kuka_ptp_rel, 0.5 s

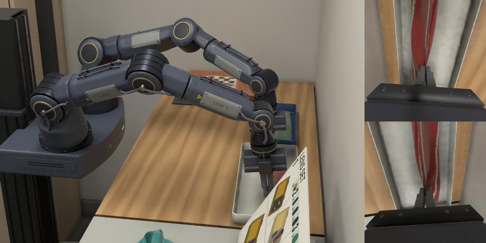R joints 9 64 10 51 -33 59 -82, 677 -253 60, 13 0 -99, 99 2 13, 4. L joints -13 78 16 40 -40 67 -56, 671 1 60, 13 0 -99, -99 -2 -13, 3. Torso joints 530. Base. Camera 703 -1640 893, -17 90 -41, 98 18 -1

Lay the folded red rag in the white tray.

R: PTP_REL {A1 1.61, A2 -1.11, A3 -1.33, A4 9.28, A5 -0.95, A6 -5.90, A7 2.79}
R: GRIP(35.8)
L: PTP_REL {A1 1.88, A2 -1.42, A3 0.52, A4 11.17, A5 -2.75, A6 -5.95, A7 5.68}
L: GRIP(35.8)
